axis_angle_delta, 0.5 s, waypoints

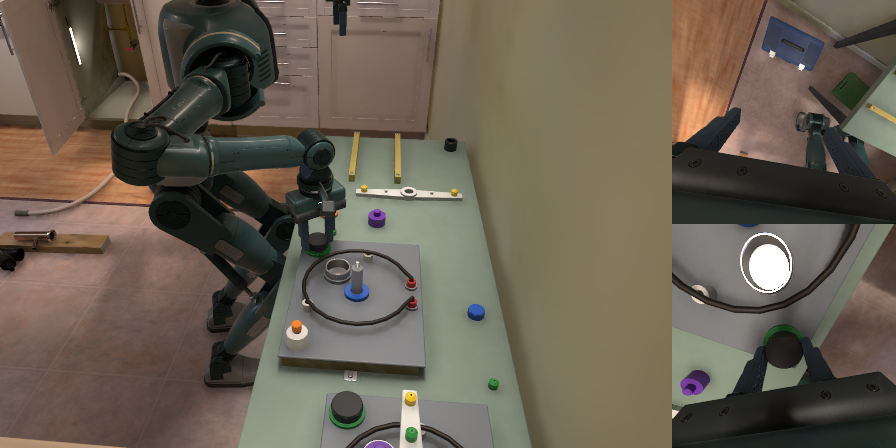R 205 -436 64, 0 0 -100, -93 -36 0, 45. L 387 402 250, 0 0 -100, 0 -100 0, 110. Base. Camera 108 -1303 741, 12 80 -59, 99 -15 0

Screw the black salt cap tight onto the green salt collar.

right position: -0.1 -0.1 0.0; rotation: 0.00 0.00 -1.00 65.0; gripper: 3.6
left position: 0.0 0.0 0.0
base: 0.0 0.0 0.0
